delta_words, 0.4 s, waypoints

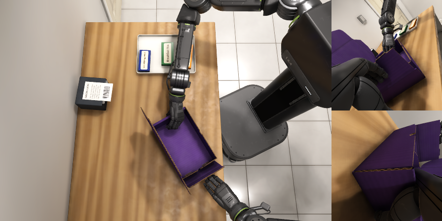R 15 1038 236, -50 83 -27, 45 -2 -89, 24, tips 12 21 104, 18 57 105, 3 58 105, -11 58 102, -23 60 92. L 186 953 -21, -17 96 22, 59 28 -76, 68, tips 13 1 105, 17 -80 105, 3 -79 105, -10 -80 102, -23 -80 90. Base. Camera 1056, 0 96 26, 100 0 0

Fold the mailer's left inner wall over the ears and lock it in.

R left 2 down 5 away 1 tipleft 1 close 1t500500500m500500500r500500500l500500500 L left 42 down 14 away 73 tipaway 11 tipleft 9 close 8t500491500i500505501m500503500r500504500l500503501 B501500500
